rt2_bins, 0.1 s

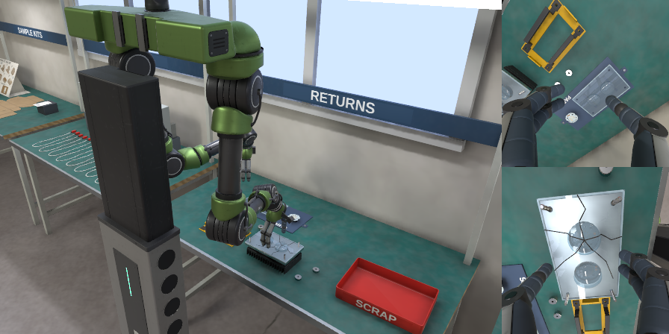R 394 -132 882, -1 0 -100, -100 -1 1, 98, tips 0 -58 146, 12 57 147, -12 57 147. L 546 148 1002, -1 -1 -100, 77 64 -1, 60, tips 0 39 146, 12 -38 147, -12 -38 147. Base. Camera -677 -916 1862, 68 58 -45, 65 -76 0

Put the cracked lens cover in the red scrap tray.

0 128 128 124 128 128 128 1 128 127 128 128 129 128 128 129 128 128 128 128 128 128 128 134 128 128 128 128 128 128 128 128 128 128 128 128
